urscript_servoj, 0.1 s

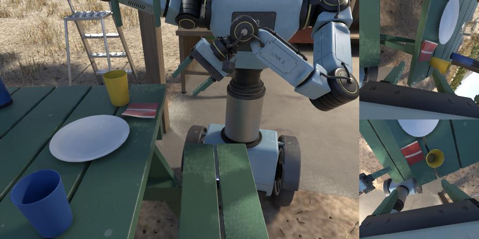R joints 138 65 -102 114 122 -111 53, 319 -316 966, 0 0 -100, 0 -100 0, 110. L joints 60 3 -58 109 58 -80 100, 365 -167 808, 15 -71 -69, 14 -67 72, 72. Torso joints 37. Camera 1002 6 1114, -80 -25 -55, -27 96 -5
servoj([2.4151, 1.1285, -1.7813, 1.9815, 2.1357, -1.9287, 0.9188]) # right
rq_move(0) # right
servoj([1.0500, 0.0512, -1.0128, 1.9110, 1.0055, -1.3910, 1.7488]) # left
rq_move(89) # left
set_torso([0.037])

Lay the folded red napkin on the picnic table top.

servoj([1.0570, 0.0504, -1.0084, 1.9051, 1.0241, -1.4000, 1.7415]) # left
